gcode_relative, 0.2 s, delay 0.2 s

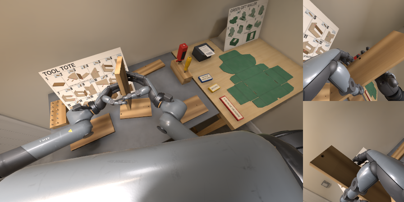R 403 47 308, 14 99 3, 99 -14 -2, 96, tips 17 -13 122, 29 105 124, 6 107 124, -18 106 121. L 406 68 239, -15 -99 -2, -99 15 1, 74, tips 17 -4 124, 28 -94 125, 6 -94 124, -17 -94 121. Base. Head -9 62. Camera 113 -10 699, 46 -7 -89, -16 -99 0

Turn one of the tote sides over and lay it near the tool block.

T1 G91 G1 X0.0 Y0.0 Z0.0 A0.0 B0.0 C0.0 S69.5
T1 M100 (thumb) 0.1 6.2 -0.1
T1 M100 (index) -0.9 -6.7 -0.3
T1 M100 (middle) 0.0 -8.3 0.0
T1 M100 (ring) 0.8 -7.5 0.1
T2 G91 G1 X0.0 Y0.0 Z0.0 A0.0 B0.0 C0.0 S59.0
